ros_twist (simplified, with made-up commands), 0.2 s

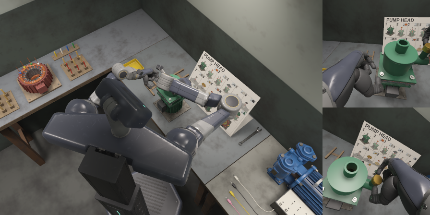R 482 -94 256, 9 10 -99, 75 -66 0, 21, tips 15 22 106, 19 71 108, 6 44 64, -10 42 57, -22 41 52. L 509 59 212, -11 -57 -82, -98 19 -1, 13, tips 17 -27 107, 17 -67 108, 7 -43 74, -10 -40 66, -21 -39 59. Base. Camera -329 -306 1466, 48 19 -86, 33 -94 -3

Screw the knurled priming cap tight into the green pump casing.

right_twist: {linear: {x: 0.000, y: 0.000, z: 0.000}, angular: {x: 0.00, y: 0.00, z: 0.00}}
right_gripper: {position: 0.022}
right_thumb: {thumb_x: 0.006, thumb_y: -0.003, thumb_z: -0.001}
right_index: {index_x: -0.006, index_y: -0.003, index_z: -0.002}
right_middle: {middle_x: 0.000, middle_y: 0.000, middle_z: 0.016}
right_ring: {ring_x: 0.000, ring_y: -0.001, ring_z: 0.006}
right_little: {little_x: -0.003, little_y: -0.002, little_z: 0.016}
left_twist: {linear: {x: 0.000, y: 0.000, z: 0.000}, angular: {x: 0.00, y: 0.00, z: 0.00}}
left_gripper: {position: 0.013}
left_thumb: {thumb_x: 0.000, thumb_y: 0.000, thumb_z: 0.000}
left_index: {index_x: 0.000, index_y: 0.000, index_z: 0.000}
left_middle: {middle_x: 0.000, middle_y: 0.000, middle_z: 0.000}
left_ring: {ring_x: 0.000, ring_y: 0.000, ring_z: 0.000}
left_little: {little_x: 0.000, little_y: 0.000, little_z: 0.000}
cmd_vel: {linear: {x: 0.000, y: 0.000}, angular: {z: 0.00}}
